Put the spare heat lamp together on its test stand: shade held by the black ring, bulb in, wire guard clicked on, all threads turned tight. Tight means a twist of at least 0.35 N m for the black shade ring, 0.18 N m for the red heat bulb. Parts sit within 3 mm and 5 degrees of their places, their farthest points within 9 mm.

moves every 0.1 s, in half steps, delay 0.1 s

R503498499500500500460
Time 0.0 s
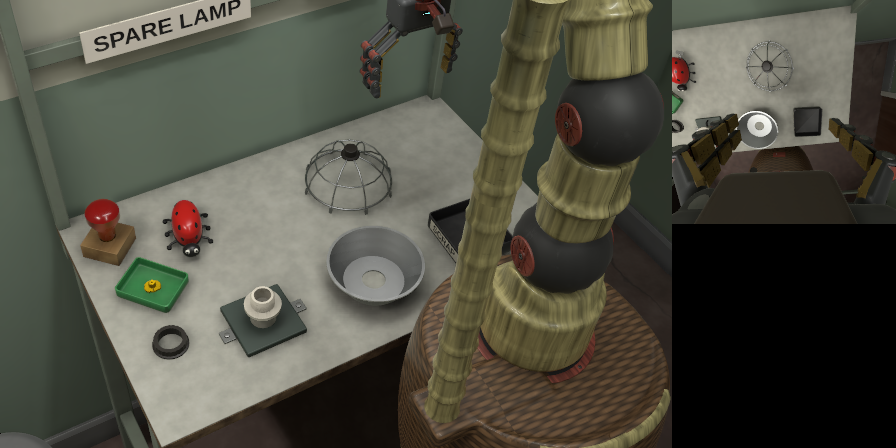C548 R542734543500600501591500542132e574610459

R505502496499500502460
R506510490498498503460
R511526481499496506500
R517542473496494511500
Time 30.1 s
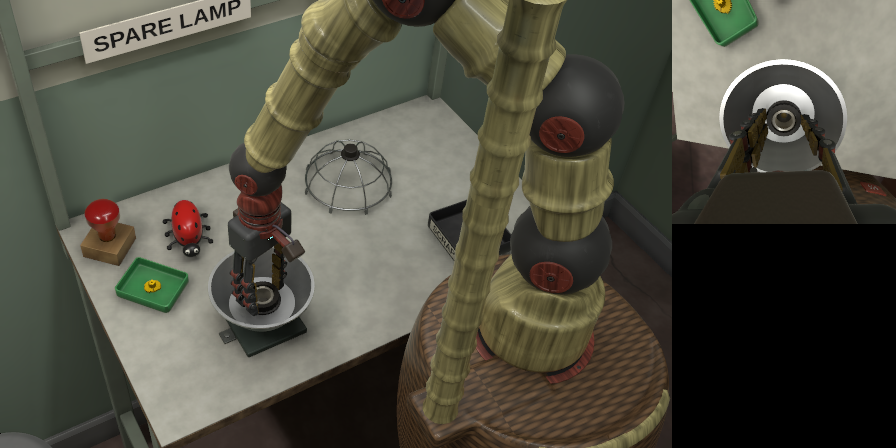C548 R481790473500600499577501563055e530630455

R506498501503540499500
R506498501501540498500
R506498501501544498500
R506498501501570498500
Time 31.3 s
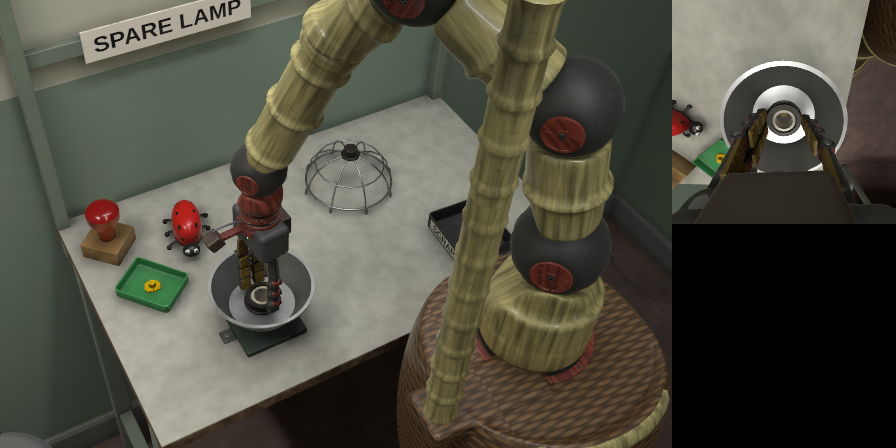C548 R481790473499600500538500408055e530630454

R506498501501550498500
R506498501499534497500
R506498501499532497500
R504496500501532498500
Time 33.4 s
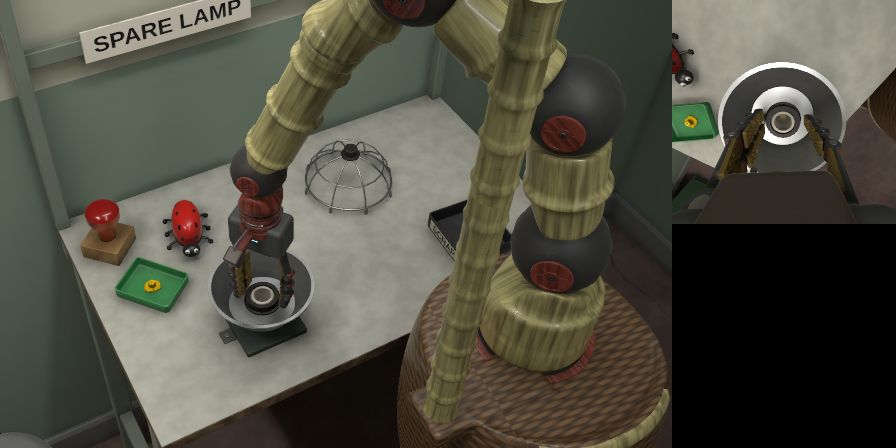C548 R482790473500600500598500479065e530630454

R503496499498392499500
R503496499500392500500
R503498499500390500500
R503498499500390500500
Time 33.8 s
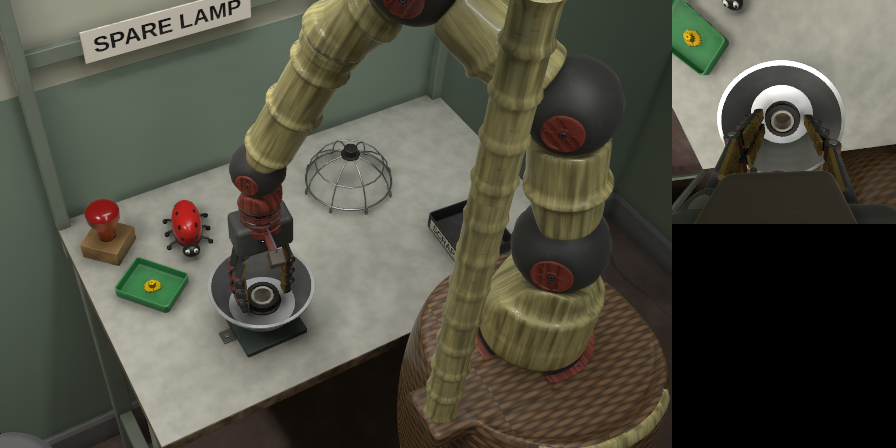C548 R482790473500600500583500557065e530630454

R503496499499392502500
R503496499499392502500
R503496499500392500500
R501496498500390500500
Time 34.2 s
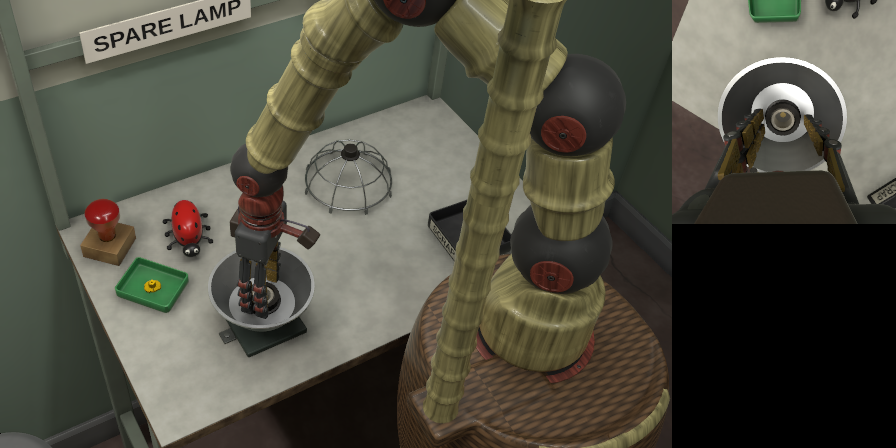C548 R482790473500600500515500599065e530630454

R501498498500390500500
R503498499500392500500
R503496499500392500500
R503496499500392500500
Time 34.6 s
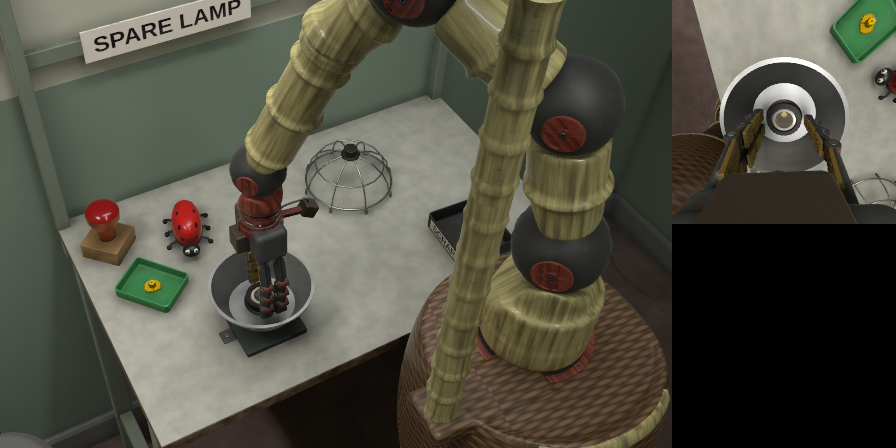C548 R482790473500600500438500578065e530630454

R503496499500392500500
R503498499500390500500
R503496499500390500500
R503496499500392500486
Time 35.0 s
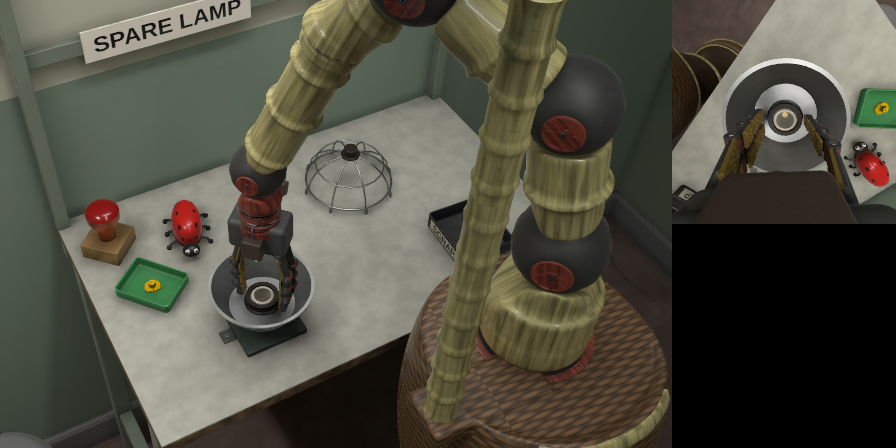C548 R482790473500600500400500508065e530630454

R503496499497392501500
R503498499497396501500
R503498499500418500500
R503496499502452501500
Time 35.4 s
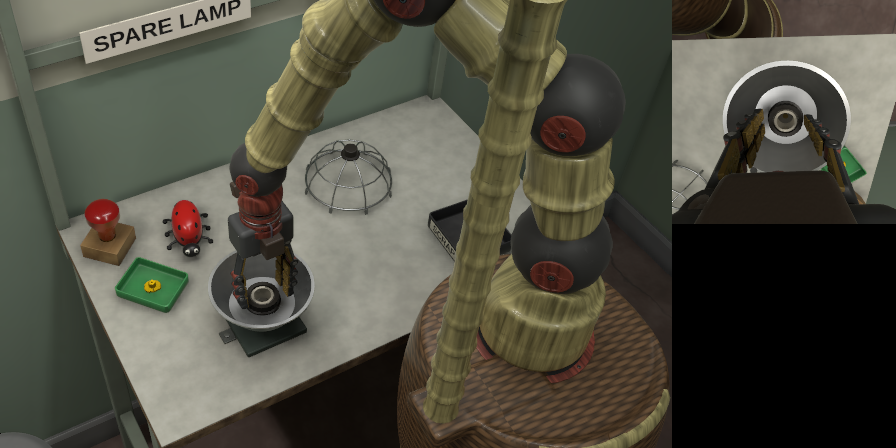C548 R482790473500600500423500436062e529630454

R507496497500510500500
R508498498500562500500
R508498498500594500500
R508498498500608500500
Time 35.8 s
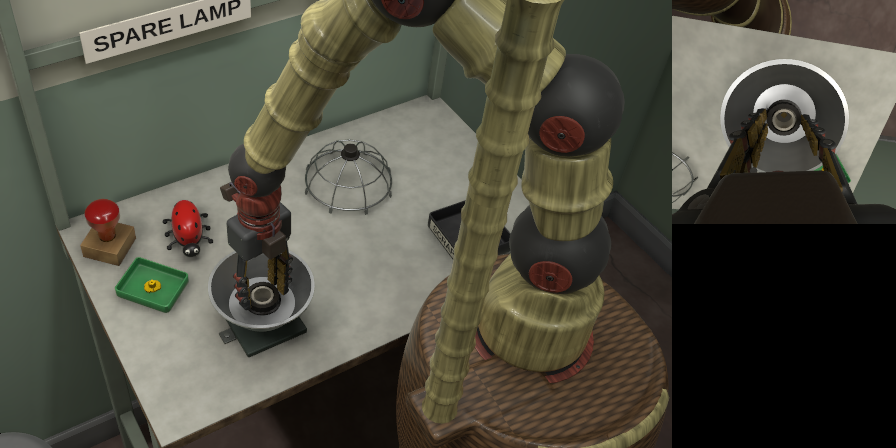C548 R481790473499600501414500450055e530630454

R508498498498612499500
R507498497498614499500
R507498497500614500500
R507498497501614498500
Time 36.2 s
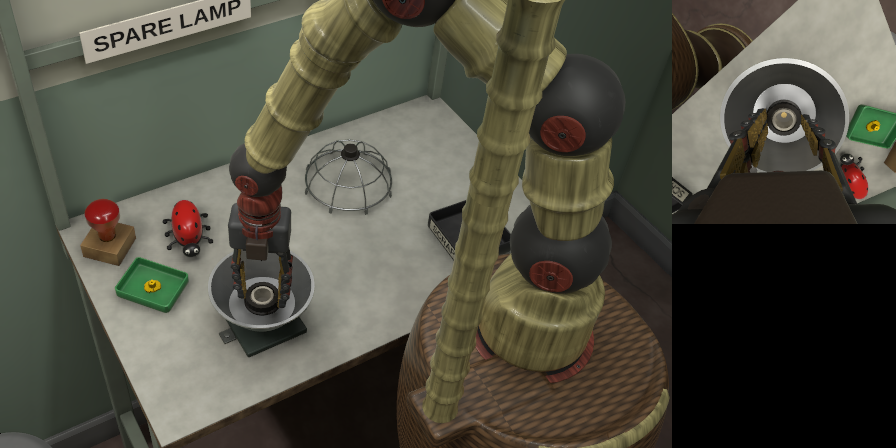C548 R481790473499600500404499529055e530630454

R505498499500614500500
R505498499500612500500
R504498498500612500500
R503498499500612500500
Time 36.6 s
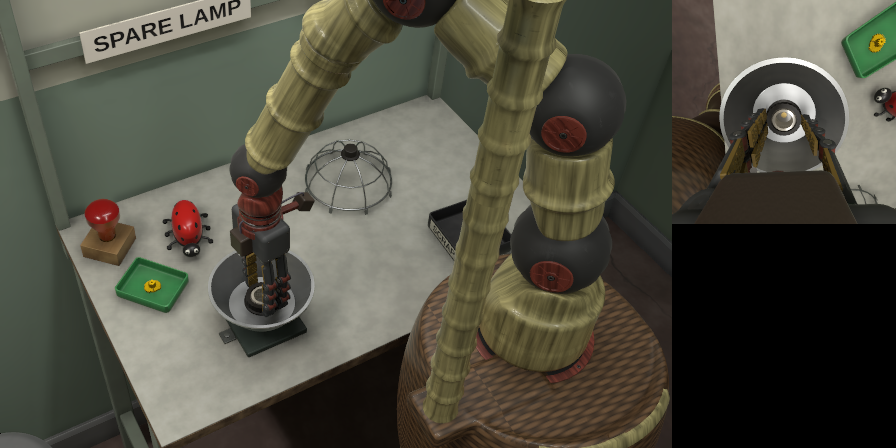C548 R481790473500600500457500590055e530630454

R503498499500612500500
R504498500500612500500
R503498502500612500500
R503498502501606498500
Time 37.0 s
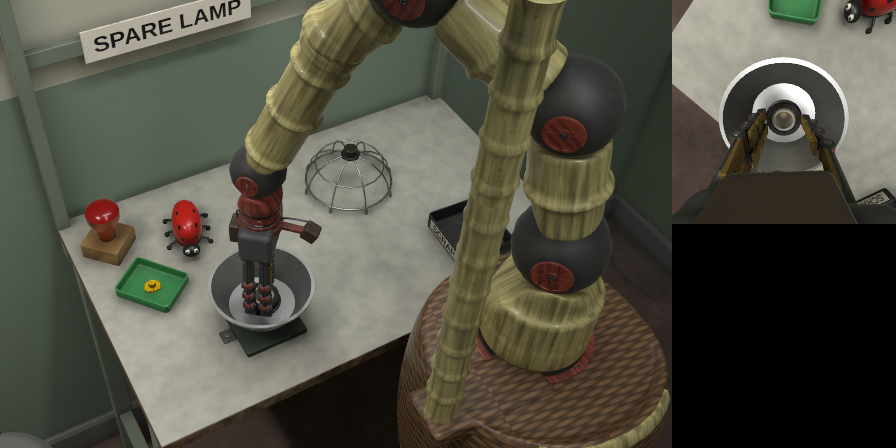C548 R481790473500600500539500592055e530630454

R503498502503580499500
R503498502502552501500
R505498503503540499500
R505498503501536498500
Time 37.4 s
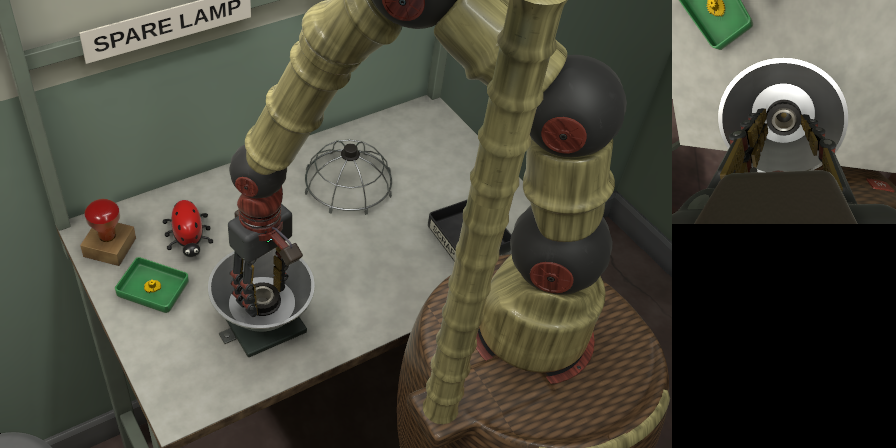C548 R481791473499600500578501562055e530630454

R505498503501536498500
R505498503503542499500
R505498503503568499500
R505498503503590499500
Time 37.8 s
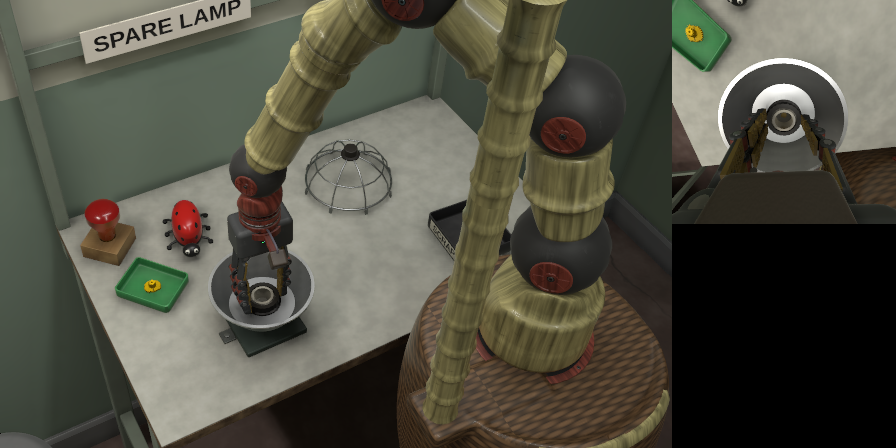C548 R481791473499600499595501531055e530630454

R505498503501576498500
R507498504501552498500
R507498504501540498500
R507498504504536498500
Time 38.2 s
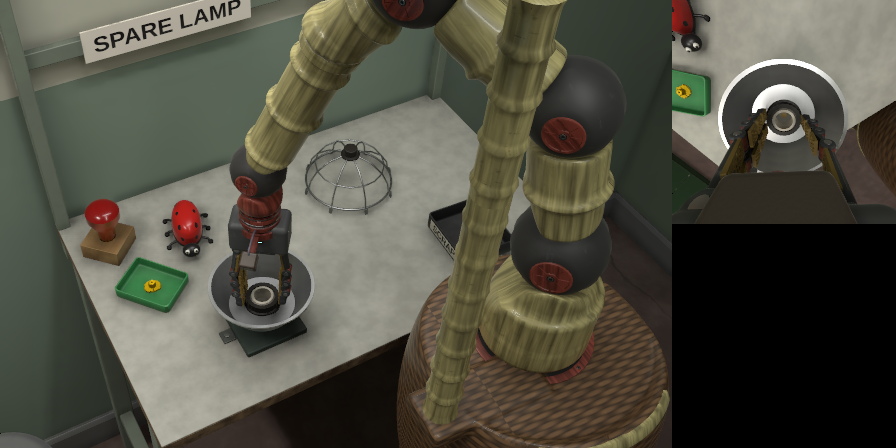C548 R481791473499600499598501481055e530630455

R508498502503536499500
R506498501501542498500
R506498501501568498500
R508498502501594498500
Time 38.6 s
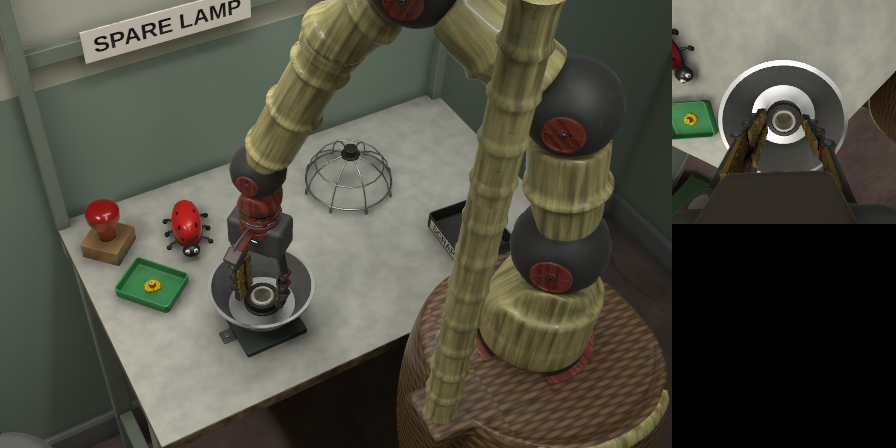C548 R481791473499600500587500451055e530630454

R508498502501606498500
R508498502501608498510
R506498501501602498500
R506498501501588498500
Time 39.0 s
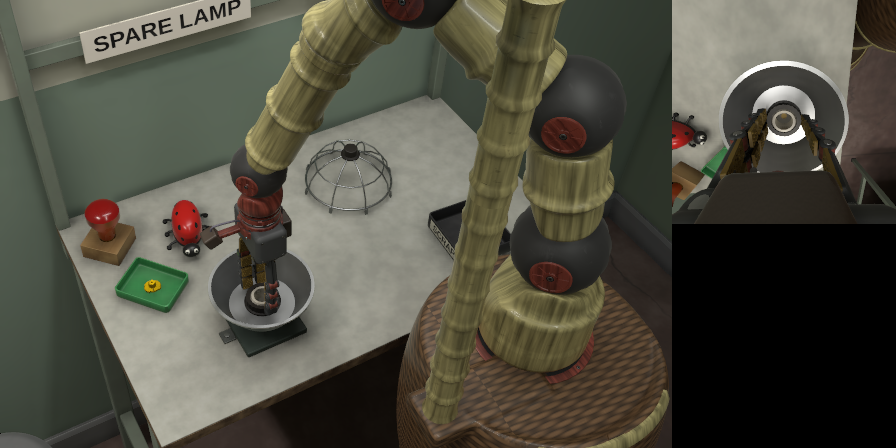C548 R481791473499600500527500404055e530630455

R507498500501552498500
R507498500501518498500
hold
R501496498
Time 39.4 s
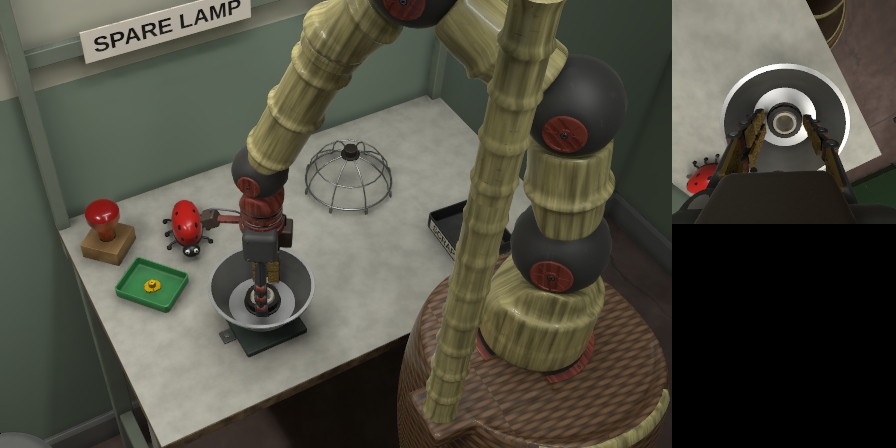C548 R482791473499600500495500400065e530631454

hold
hold
hold
R503496499500502500500
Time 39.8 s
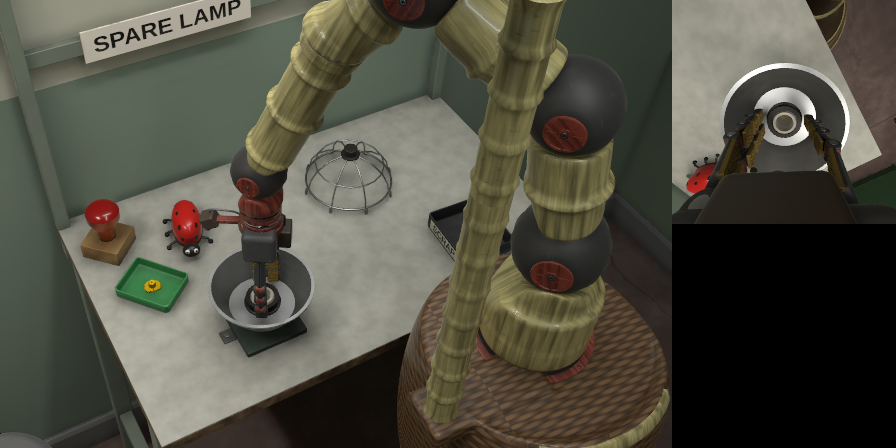C548 R482791473500600500495500400065e530630454

R503496499500500500500
R503498499500484500500
R503498499500462500500
R503496499500430500500
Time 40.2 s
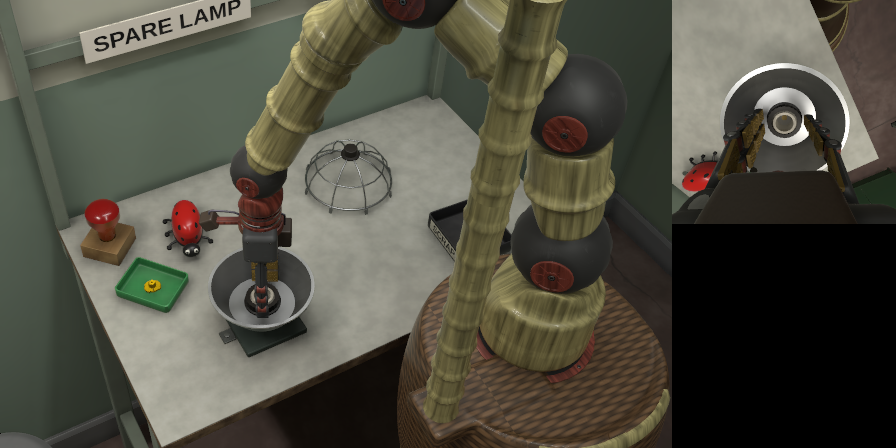C548 R482791473500600500508500400065e529631454

R503496499500404500500
R503496499500394500500
R503498499500392500500
R503496499498390499500
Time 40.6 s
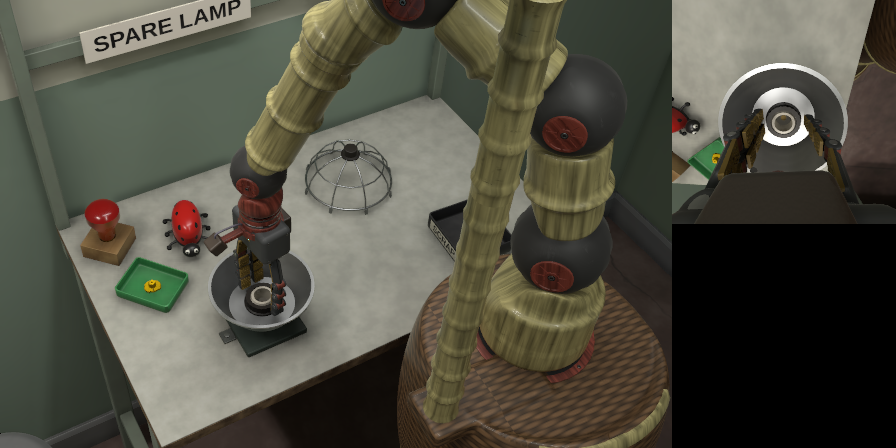C548 R482791473500600501574501433065e530631454

R503496499498390499500
R502496501499392502500
R503498499499392502500
R503498499500390500500
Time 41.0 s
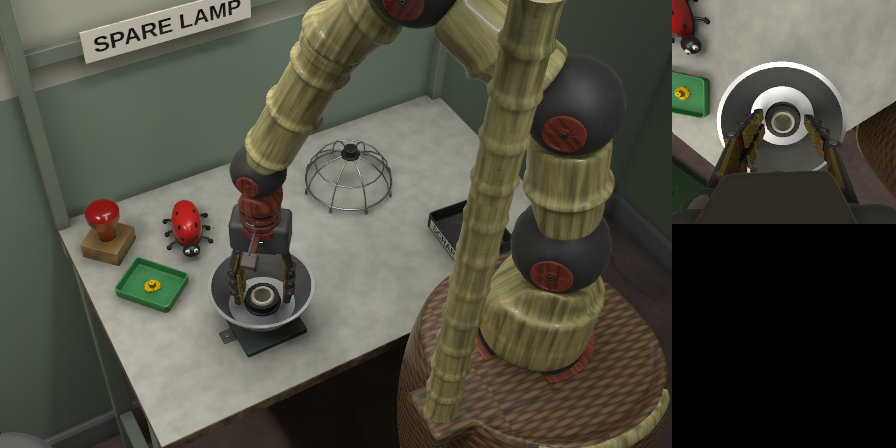C548 R482791473500600500600500509065e530631454

R501496498500390500500
R501496498500392500500
R503496499500392500500
R503498499500392500500
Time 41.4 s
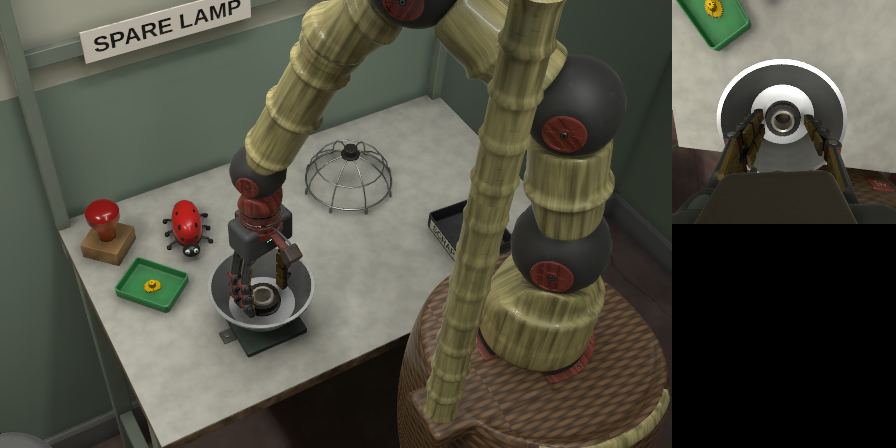C548 R481791473500600500562500579065e530631454

R503496499500392500500
R503496499500390500500
R503496499500390500500
R503498499498392499500
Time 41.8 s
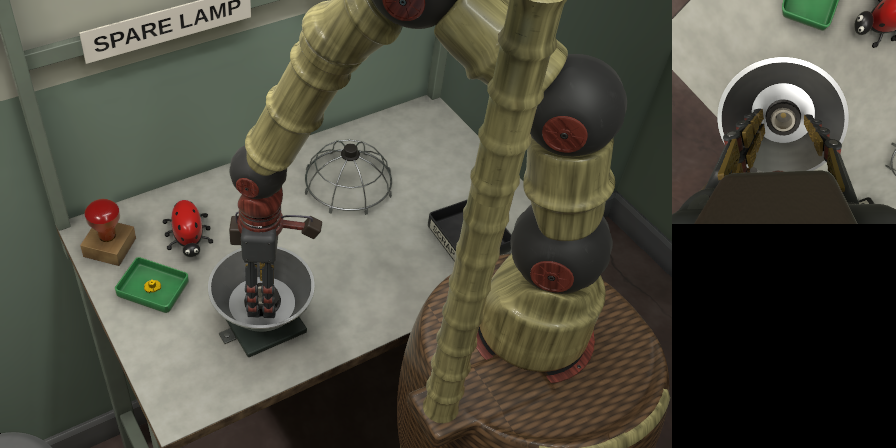C548 R482791473500600500484500599065e530630454

R503498499498392499500
R503496499499392502500
R503496499499390502500
R503496499500390500500
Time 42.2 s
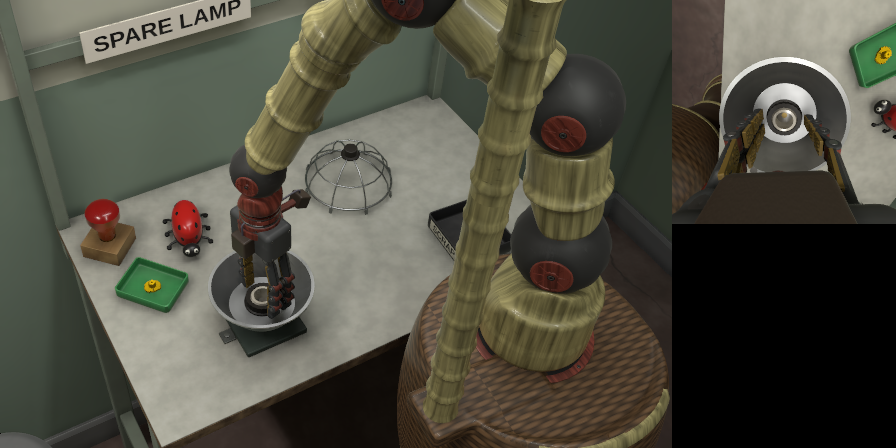C548 R482791473500600500417500556065e530630455

R501498498500392500500
R501498498500392500500
R503496499499392502486
R503496499499392502500
